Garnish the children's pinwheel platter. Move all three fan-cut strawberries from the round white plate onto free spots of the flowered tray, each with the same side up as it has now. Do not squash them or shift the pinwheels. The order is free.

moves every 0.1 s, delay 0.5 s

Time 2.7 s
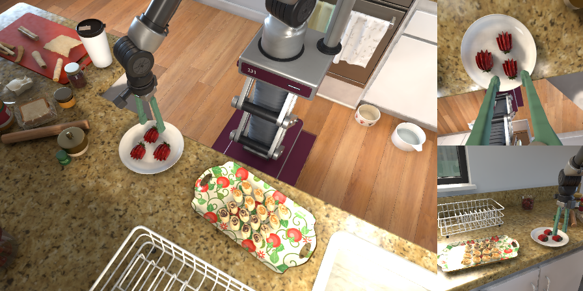C556 R451695391500600500412500547043e507572436

R501504501
R501501501
hold
R500499502500500500494
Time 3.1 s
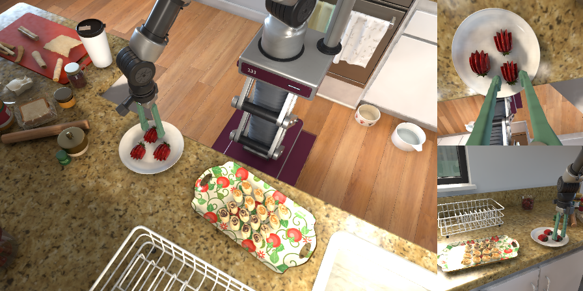C556 R451703391500600500411499546043e504575434

hold
hold
R501499501
hold
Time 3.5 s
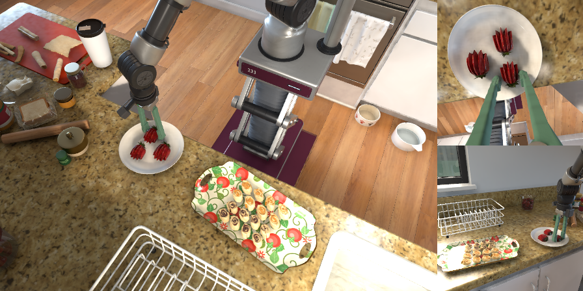C556 R451705391499600500411499546043e503577434

hold
R501499501500500500505
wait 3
R500499502499500500495
hold
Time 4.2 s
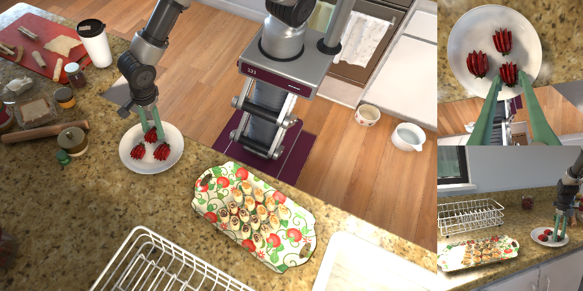C556 R451705391500600500411499546037e503577434

hold
hold
hold
hold
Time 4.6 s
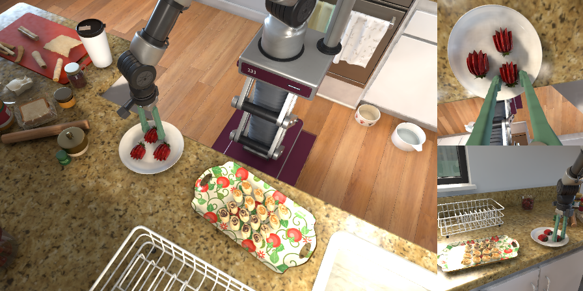C556 R451705391500600500411499546042e503577433

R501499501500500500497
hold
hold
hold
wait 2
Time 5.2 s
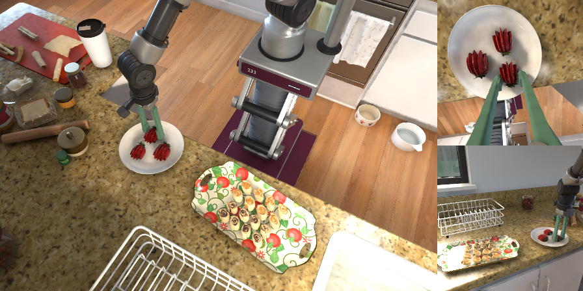C556 R451705391500600500411500546037e503577434

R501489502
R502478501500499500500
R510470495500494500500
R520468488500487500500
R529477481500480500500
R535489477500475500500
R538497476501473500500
